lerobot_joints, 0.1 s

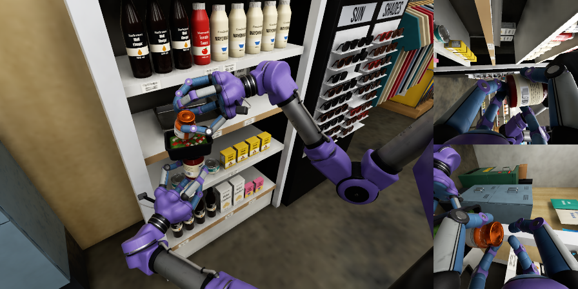R joints 15 -1 123 65 -85 43, 656 -88 1174, 74 62 -24, 59 -43 68, 52, tips 0 -50 178, 22 0 174, 0 21 174, -28 3 176. L joints 32 -8 45 -121 104 -91, 640 -98 935, 0 -99 14, 71 10 70, 46, tips 0 56 178, 9 0 177, -1 -10 177, -56 -2 178. Camera 317 336 1446, 38 -71 -59, -89 -46 -2
{"right_j1.pos": 14.8, "right_j2.pos": -1.1, "right_j3.pos": 123.3, "right_j4.pos": 65.3, "right_j5.pos": -85.4, "right_j6.pos": 42.6, "right_grip.pos": 26, "right_thumb_x.pos": 0.0, "right_thumb_y.pos": -50.5, "right_thumb_z.pos": 177.9, "right_index_x.pos": 21.7, "right_index_y.pos": 0.0, "right_index_z.pos": 174.0, "right_middle_x.pos": -0.3, "right_middle_y.pos": 20.7, "right_middle_z.pos": 174.0, "right_ring_x.pos": -27.7, "right_ring_y.pos": 3.2, "right_ring_z.pos": 175.8, "left_j1.pos": 31.5, "left_j2.pos": -7.8, "left_j3.pos": 45.2, "left_j4.pos": -120.5, "left_j5.pos": 104.4, "left_j6.pos": -91.4, "left_grip.pos": 24, "left_thumb_x.pos": 0.0, "left_thumb_y.pos": 55.8, "left_thumb_z.pos": 178.1, "left_index_x.pos": 9.2, "left_index_y.pos": -0.3, "left_index_z.pos": 176.6, "left_middle_x.pos": -1.1, "left_middle_y.pos": -10.3, "left_middle_z.pos": 176.7, "left_ring_x.pos": -56.2, "left_ring_y.pos": -1.7, "left_ring_z.pos": 178.1}

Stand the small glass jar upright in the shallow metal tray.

{"right_j1.pos": 18.1, "right_j2.pos": 5.6, "right_j3.pos": 121.2, "right_j4.pos": 67.5, "right_j5.pos": -83.2, "right_j6.pos": 46.8, "right_grip.pos": 18, "right_thumb_x.pos": 0.0, "right_thumb_y.pos": -44.1, "right_thumb_z.pos": 176.6, "right_index_x.pos": 20.0, "right_index_y.pos": 0.0, "right_index_z.pos": 174.0, "right_middle_x.pos": -0.3, "right_middle_y.pos": 18.9, "right_middle_z.pos": 173.9, "right_ring_x.pos": -21.4, "right_ring_y.pos": 1.1, "right_ring_z.pos": 174.1, "left_j1.pos": 31.5, "left_j2.pos": -7.9, "left_j3.pos": 45.4, "left_j4.pos": -120.6, "left_j5.pos": 104.4, "left_j6.pos": -91.2, "left_grip.pos": 16, "left_thumb_x.pos": 0.0, "left_thumb_y.pos": 31.7, "left_thumb_z.pos": 170.1, "left_index_x.pos": -18.4, "left_index_y.pos": -0.5, "left_index_z.pos": 155.8, "left_middle_x.pos": -0.2, "left_middle_y.pos": 17.4, "left_middle_z.pos": 155.9, "left_ring_x.pos": -24.9, "left_ring_y.pos": 12.7, "left_ring_z.pos": 167.1}
